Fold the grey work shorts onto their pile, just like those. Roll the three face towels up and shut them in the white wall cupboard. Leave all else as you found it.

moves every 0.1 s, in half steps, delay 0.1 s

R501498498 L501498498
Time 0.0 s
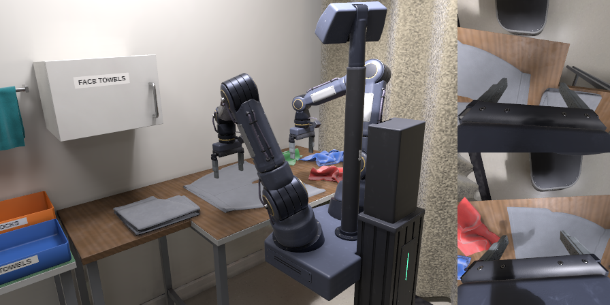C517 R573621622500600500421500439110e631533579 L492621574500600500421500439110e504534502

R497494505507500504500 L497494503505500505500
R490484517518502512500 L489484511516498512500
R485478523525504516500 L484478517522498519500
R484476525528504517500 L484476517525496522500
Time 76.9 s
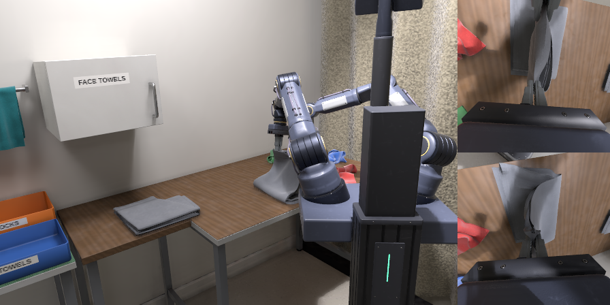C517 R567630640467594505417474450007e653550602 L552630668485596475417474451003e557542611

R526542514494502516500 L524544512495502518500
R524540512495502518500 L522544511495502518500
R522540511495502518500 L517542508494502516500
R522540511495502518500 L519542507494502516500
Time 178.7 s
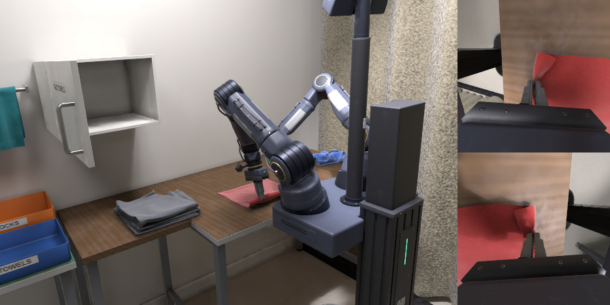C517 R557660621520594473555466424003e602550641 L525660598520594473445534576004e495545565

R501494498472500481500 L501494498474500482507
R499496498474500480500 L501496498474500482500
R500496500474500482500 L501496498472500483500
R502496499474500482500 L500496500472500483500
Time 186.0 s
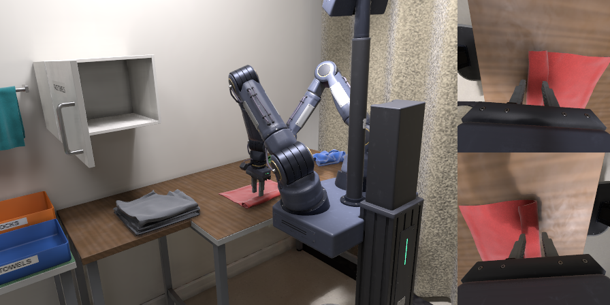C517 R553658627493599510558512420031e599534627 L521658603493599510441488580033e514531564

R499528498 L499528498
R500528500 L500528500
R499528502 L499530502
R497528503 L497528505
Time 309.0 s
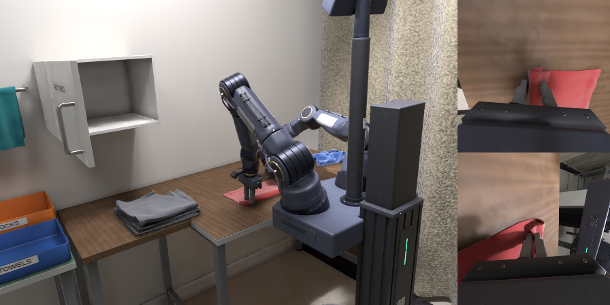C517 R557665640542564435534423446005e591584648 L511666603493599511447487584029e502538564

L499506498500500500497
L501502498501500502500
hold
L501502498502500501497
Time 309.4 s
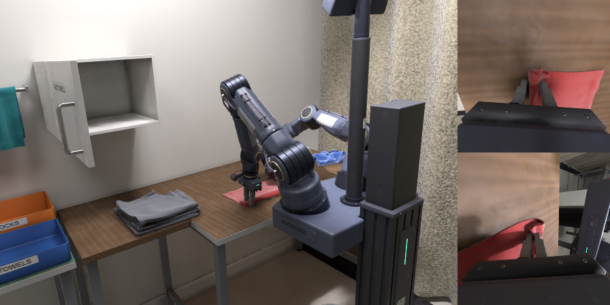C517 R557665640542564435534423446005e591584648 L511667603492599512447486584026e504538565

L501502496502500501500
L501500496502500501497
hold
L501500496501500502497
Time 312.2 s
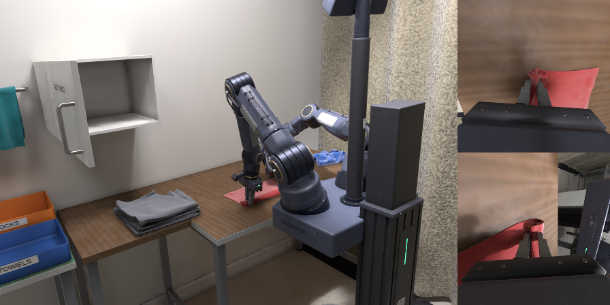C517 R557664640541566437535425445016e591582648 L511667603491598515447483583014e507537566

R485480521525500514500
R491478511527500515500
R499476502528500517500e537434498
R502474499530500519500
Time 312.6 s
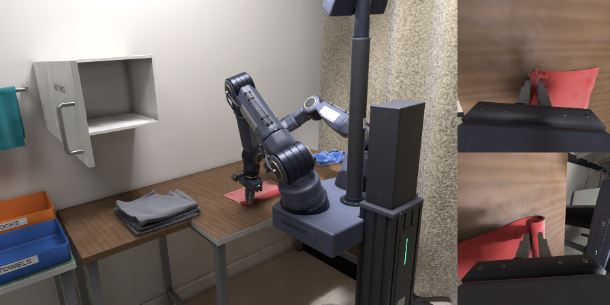C517 R555660643533580450543440432016e596570648 L511667603491598515447483583014e507537566

R502476499530500521500
R501480498530500519512
R505490495530500519500
R506498492530500519500
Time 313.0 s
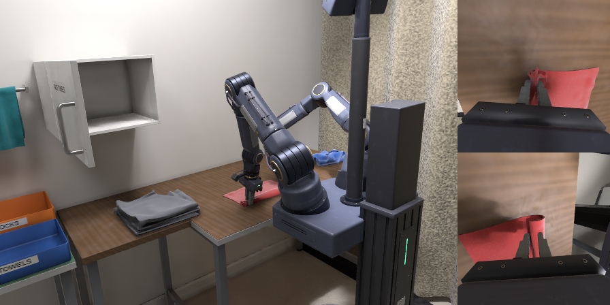C517 R555657643521593469550463422026e604555645 L511667603491598515447483583014e507537566

R509500489530500519500
R511500487529500517500
R514500482530500519500
R517500477530500519500
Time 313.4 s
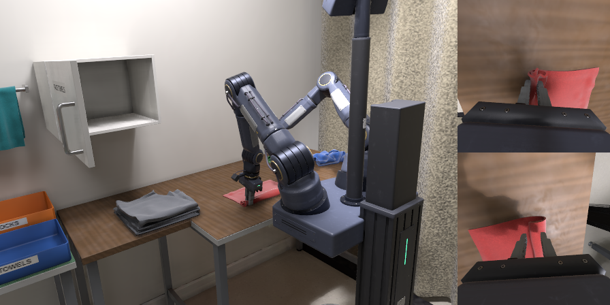C517 R557657641507599490553487416028e608544639 L511667603491598515447483583014e507537566

R520498474530500519500
R518498474528500517500
R513498480518500512500
L499502498
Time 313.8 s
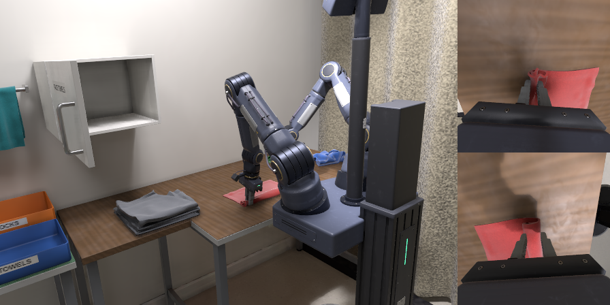C517 R561657636496600508554509416028e608534631 L511667603491598515447483583014e507537566

hold
R500498500
R499500498500500500503
R499508496502500501500
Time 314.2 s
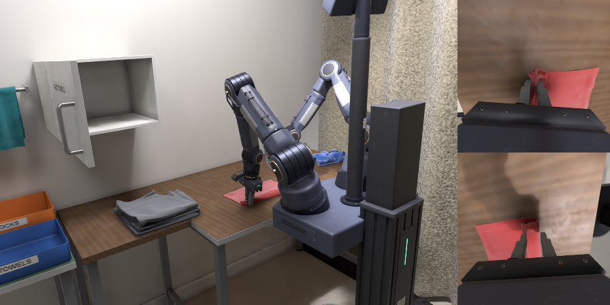C517 R561657636495600508553509416028e608534631 L511667603491598515447483583014e506537566

R500518492505498503500
R499524490505498505500
R500524494
R499524498
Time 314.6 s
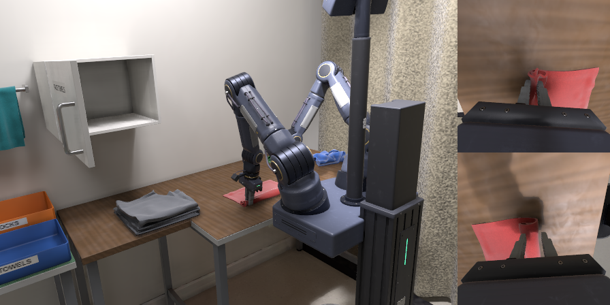C517 R561662635493599511554513417031e603535630 L511667603491598515447483583014e506537566

R500524500
R500526500
R500524500
R500516500
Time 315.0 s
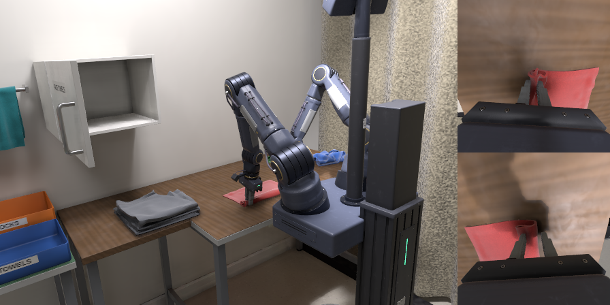C517 R560667635493599511554513417031e598538630 L511667603491598515447483583014e506537566

R499506498501500502497
R501502498502500501500
R502502499e498502501
R502502499502500499500
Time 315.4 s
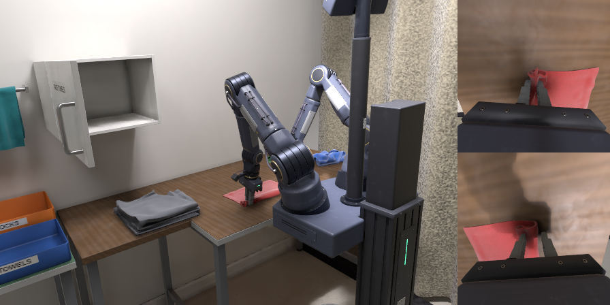C517 R560667635492599512554515417028e597538630 L511667603491598515447483583014e506537566

R502502499502500501497
hold
R503500497502500501497
hold
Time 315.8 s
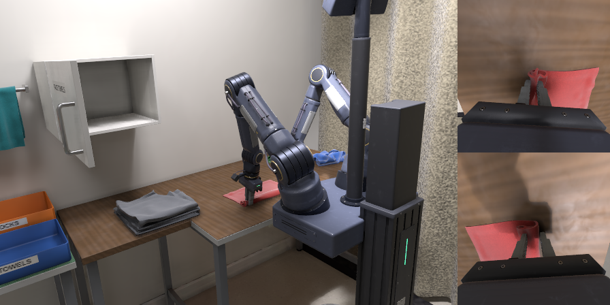C517 R560667636491599514554517417023e596537628 L511667603491598515447483583014e506537566

R503502495500500500497
hold
R501502498500500500497
hold
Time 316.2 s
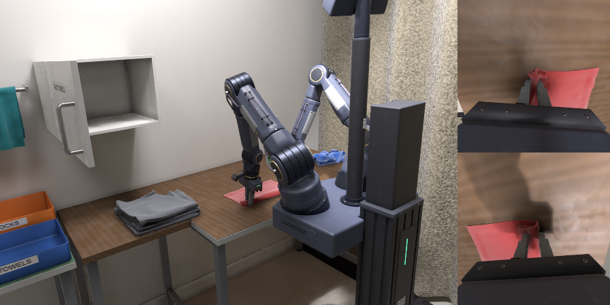C517 R560667635490598515554518418019e595537628 L511667603491598515447483583014e506537566

R503502497499502498497
hold
R503502497498500501497
hold
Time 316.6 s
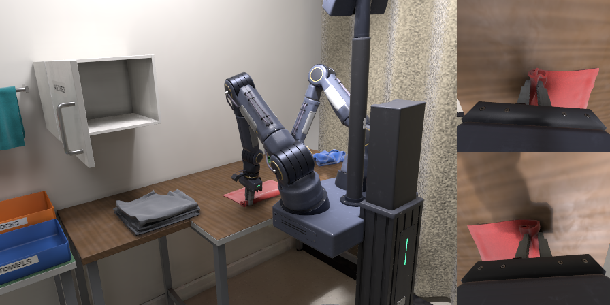C517 R560667635490598515554517417015e596537628 L511667603491598515447483583014e506537566

R504502499500500500497
hold
R503504497499500498497
hold
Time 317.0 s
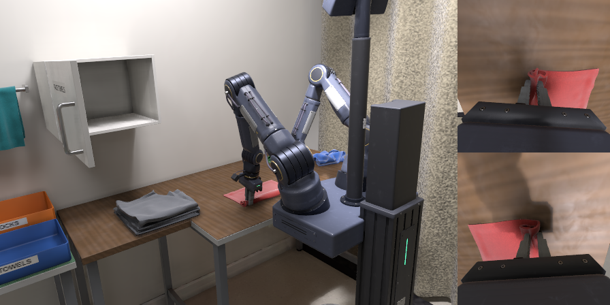C517 R560667635490598515554518418013e595537628 L511667603491598515447483583014e506537566

R501502498499500498497
hold
R502502499500502500497
hold
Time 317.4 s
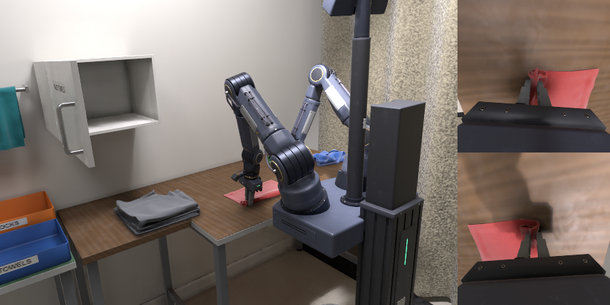C517 R560667635491598515554517417010e596537628 L511667603491598515447483583014e506537566

hold
R506502498489498491500 L500500494488498493500
R507498496477498483497 L503496489475496486500
R509496494468498480500 L505494486470496481497
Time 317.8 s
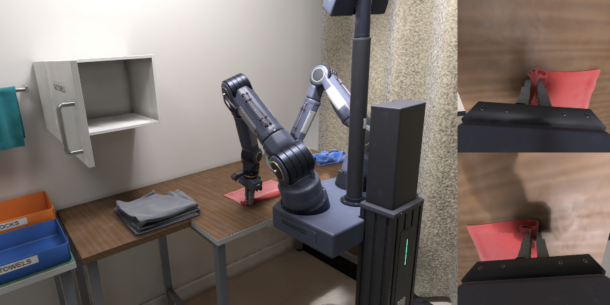C517 R560667635496600508555509417007e601540633 L511667603495600507446491583013e499540563

R509494489468498480500 L507492486468498480500
R508492490468498480500 L507490488468498480497
R506492492470498479497 L505490488470498479500
R505490495470500479500 L504490491470498479497
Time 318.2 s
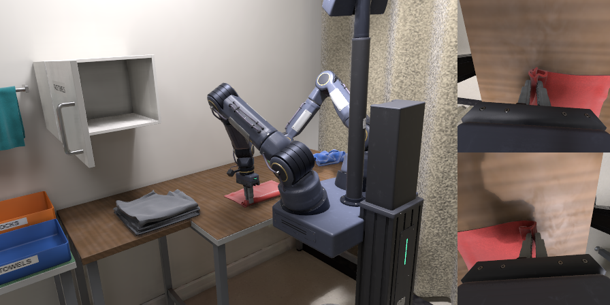C517 R561665634510599486555483418004e607548641 L512665601509599486445517582012e490548561

R505488495470500479500 L502488493470498479500
R503488497470498479500 L503488495470500479500
R502488499470498479500 L501488498470500479500
R501490502468500480507 L499490498470498479500
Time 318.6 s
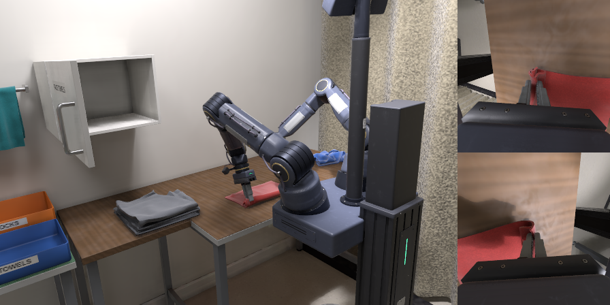C517 R562663634524591466551458425004e605556645 L513663600524591465449542575011e486556564

R499490502470500479500 L500490500470498479500
R499492502470498481500 L498492501472500481500
R497494505472498481500 L497494503472500481500
R494498510474500482500 L493498506472500483500
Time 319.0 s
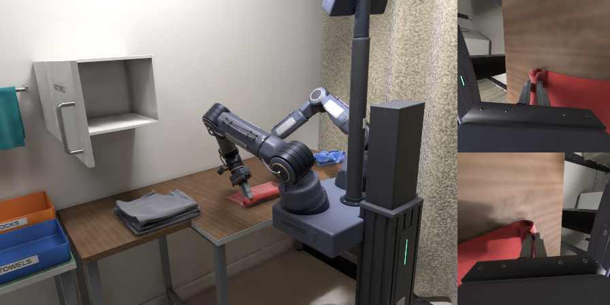C517 R561661635536577448544437437005e599567648 L512661601536578448456563564011e485567570

R491502513474500482500 L491502511473500485500
R490504515475500484500 L490506515475500484500
R490506515477500483500 L490506517477500485500
R490508517 L488508518487500491500
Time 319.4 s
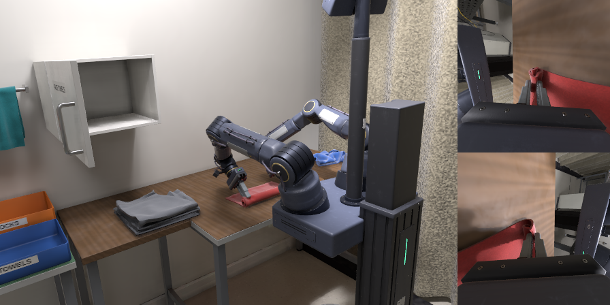C517 R559662638544562435535422449005e591581648 L510662604545562436464578551011e488581577

R490510517 L488508518498500499500
R488510518505500503500 L488510516505500503500
R488512518510500506500 L488512516508500506500
R493508512 L492508510
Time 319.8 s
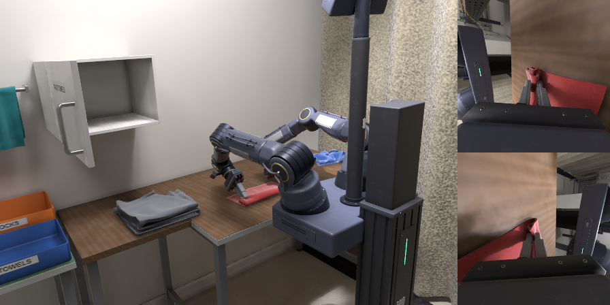C517 R556665642544563436535422448005e588586647 L507664608545563436464578552011e490585579

hold
hold
L499500498
hold
hold
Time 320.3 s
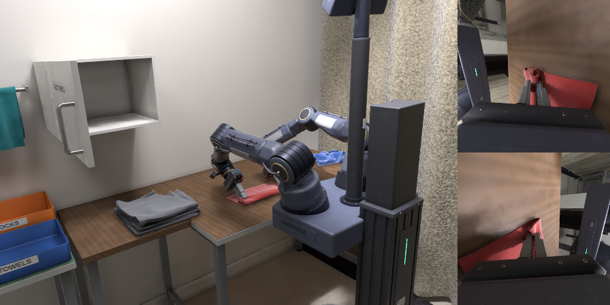C517 R556665643544564437536423447005e588586647 L507665609544564437463577552011e490586579

L503496495500500500510
L504492493
hold
L501496498
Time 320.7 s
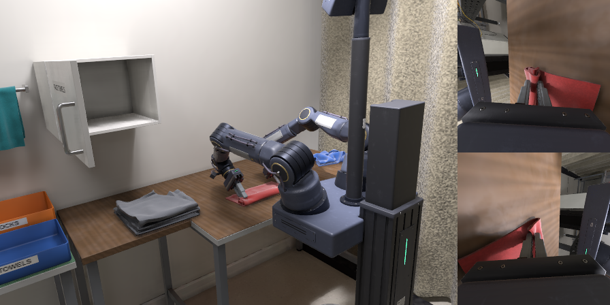C517 R556665643544564437536423447005e588586647 L507664608544564437463577552021e490585579

hold
L501498502502500501500
L491494513508500506500
L483488523515500510500
L485482521521500515500
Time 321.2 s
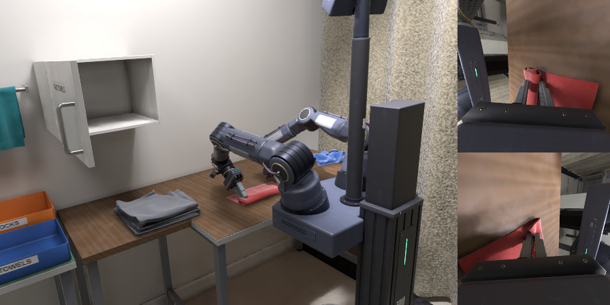C517 R556665643544564437536423447005e588586647 L506663610542567439461574555021e490582579

L491480513526502518500
L497474505528502519500
L500470500530500519500
L501472498530500519500
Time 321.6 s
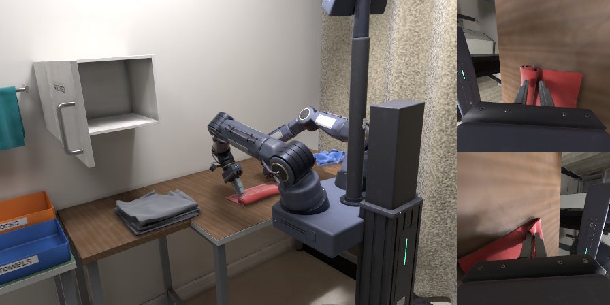C517 R556665643544564437536423447005e588586647 L504659613532582452454558567021e488567573

L503478495528500519510e493436458
L505486495530500521500
L506496492530500521500
L507500488530500521500
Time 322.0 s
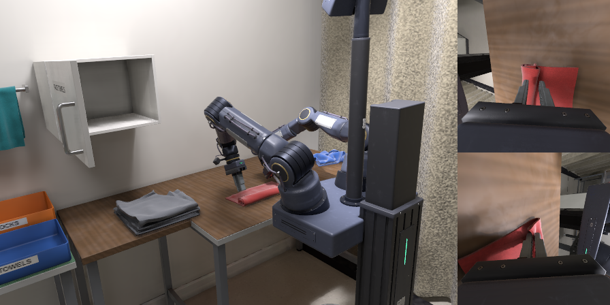C517 R556665643544564437536423447005e588586647 L504656612520594471447535577031e488554564

L512500484529500521500
L516498481530500521500
L517500479530500519500
L517500472528500519500
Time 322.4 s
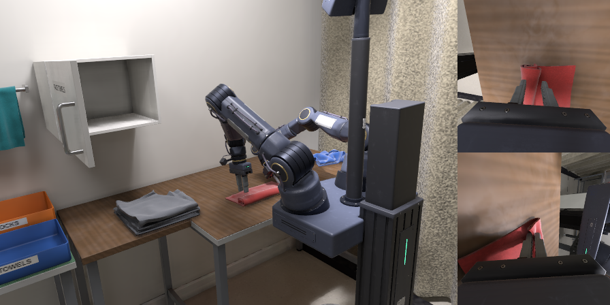C517 R556665643544564437536423447005e588586647 L507656609505600492443510582031e492542558

L519498472528500517500
L516496481518500512500
hold
L502500499
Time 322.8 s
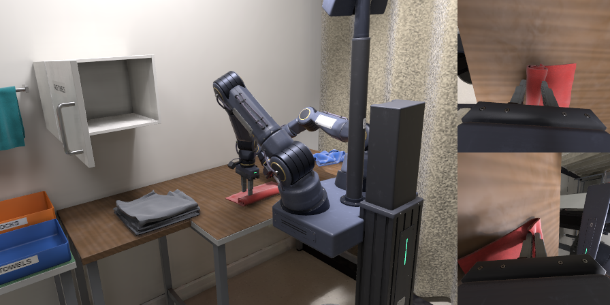C517 R556665643544564437536423447005e588586647 L510656605495600507443491582031e498535556

hold
hold
L501510496505500503503
L503522495510500506500
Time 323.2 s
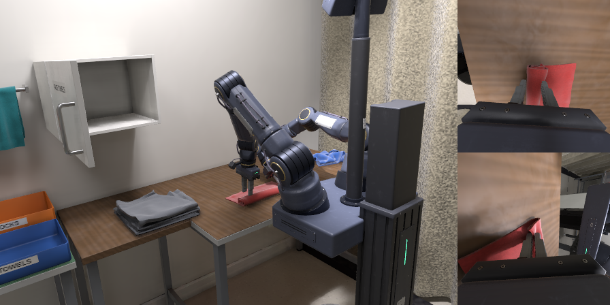C517 R556665643544564437536423447005e588586647 L510656605495600507443491582031e499535556

L503528497512500507500
L502526499510500506500
L502526499
L501526498
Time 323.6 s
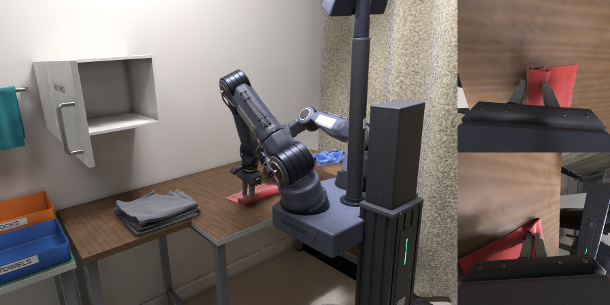C517 R556665643544564437536423447005e588586647 L510662604491599514444483581034e504535562

L499526498
L498524501
L500516500
L501506498500500500497
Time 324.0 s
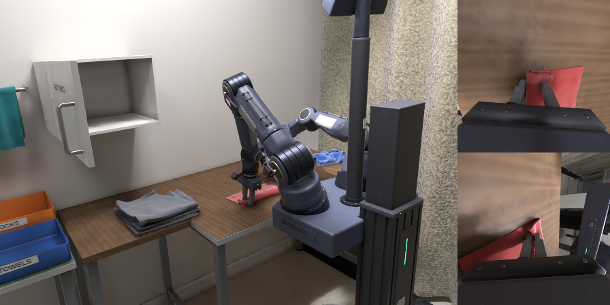C517 R556665643544564437536423447005e588586647 L510667605490598514444483581034e505538566

hold
L499504498501500502500
hold
L501502498500500500497
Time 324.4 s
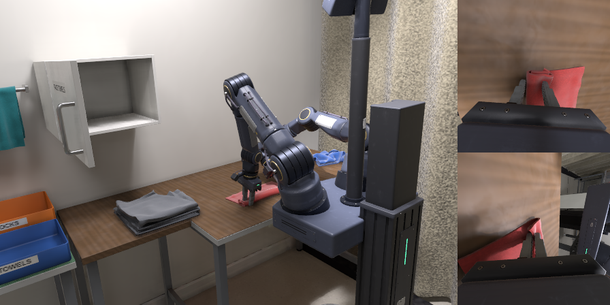C517 R556665643544564437536423447005e588586647 L510667605489598515444481581032e507537566

L501502498502500499500
L503502495502500501497
hold
L503502495498500501497
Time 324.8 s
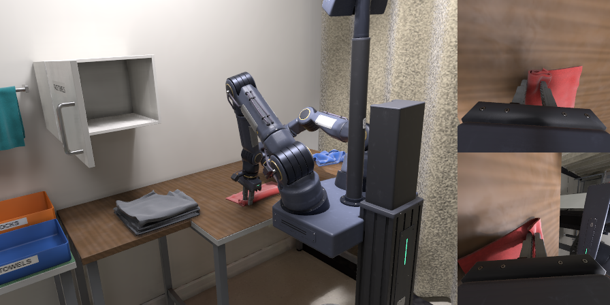C517 R556665643544564437536423447005e588586647 L510667605489598517444479580027e509536567

hold
L501502496499500498497
hold
L501502496500500500497
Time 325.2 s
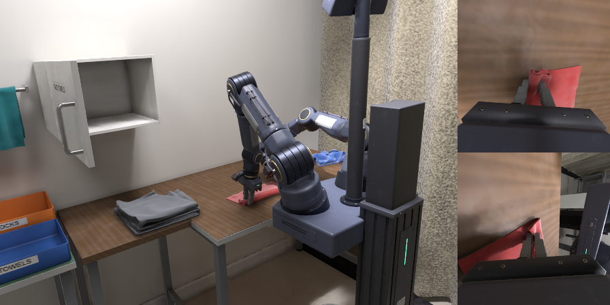C517 R556665643544564437536423447005e588586647 L510667605489598517444480580023e508536567

hold
L501504498498500501497
hold
L501502496498500501497
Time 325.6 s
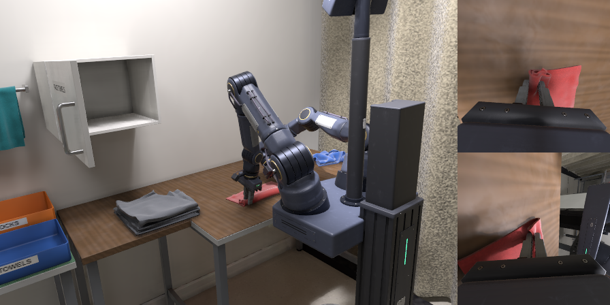C517 R556665643544564437536423447005e588586647 L510667605489598517444480581020e508536567

L501502496
L501504496499500498497
R501498498500500500512
R503494495 L501504496500500500497
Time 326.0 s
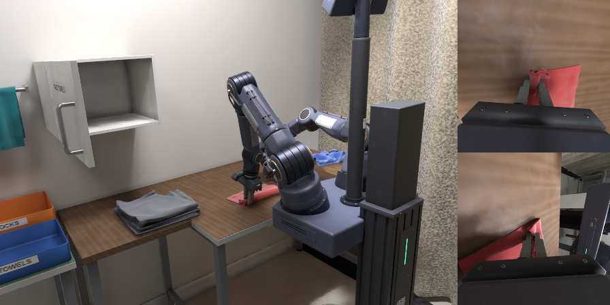C517 R556665643544564437536423447005e588586647 L510667605489598517444480581018e508536567

R504492493
R505492495 L501504496498498501497
hold
R499498498 L501504496498500499497
